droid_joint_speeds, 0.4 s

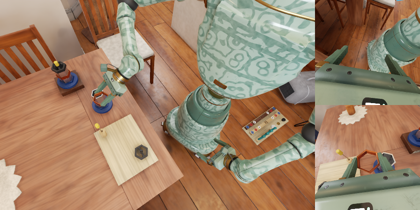R joints 37 64 -64 115 22 -77 -67, 499 -378 893, 75 -28 -60, -36 -93 0, 59. L joints 15 32 -42 78 110 -77 100, 308 127 701, -21 -74 -64, -96 27 0, 110. Torso joints 362. Base. Camera 666 28 1544, -40 -26 -88, -62 78 5

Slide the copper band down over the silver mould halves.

[-0.10, 0.33, -0.02, -0.08, -0.19, 0.51, -0.03, 0.56, 0.00, 0.00, 0.00, 0.00, 0.00, 0.00, 0.00, 0.00, 0.000, 0.000, 0.000, 0.000]
